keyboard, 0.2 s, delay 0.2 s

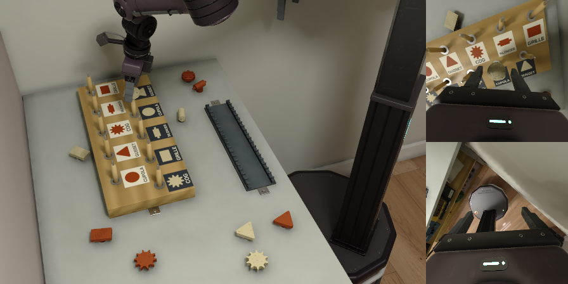R 234 799 1444, 0 100 0, 48 0 88, 110. L -218 863 1115, -20 98 2, 9 0 100, 63. Base. Camera 1788, 0 69 72, 100 0 0

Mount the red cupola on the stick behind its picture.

L> d29 f6 w27 e4 l2
